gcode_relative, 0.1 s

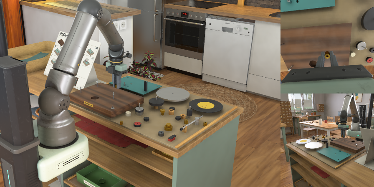R 539 161 116, 0 0 -100, 0 -100 0, 17. Base. Camera -681 -1052 784, 70 60 -38, 66 -75 1

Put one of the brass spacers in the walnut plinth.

G91 G1 X4.8 Y22.9 Z2.7 A0.0 B0.0 C0.0 S12.9
